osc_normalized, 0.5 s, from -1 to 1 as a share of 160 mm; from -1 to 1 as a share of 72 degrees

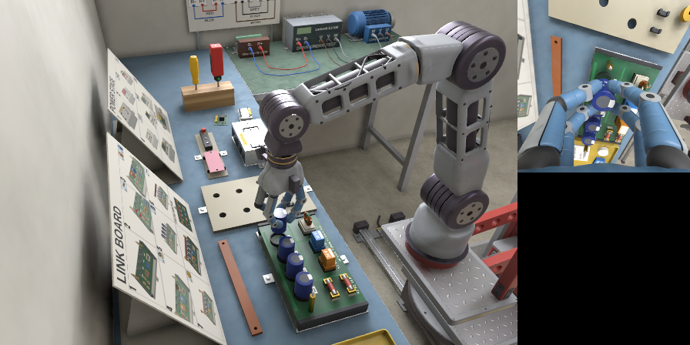R 812 9 104, 0 1 -100, -96 -28 0, 5, tips 20 -9 144, 18 12 145, -18 12 145, -18 -14 145. Base. Camera 1037 591 715, -23 -75 -62, -96 29 0

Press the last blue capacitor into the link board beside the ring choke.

[-0.001, -0.001, -0.089, 0.000, 0.001, 0.003, 1.00, 0.000, 0.000, 0.000, 0.000, 0.000, 0.000, 0.000, 0.000, 0.000, 0.000, 0.000, 0.000, 0.000, 0.000, 0.000]
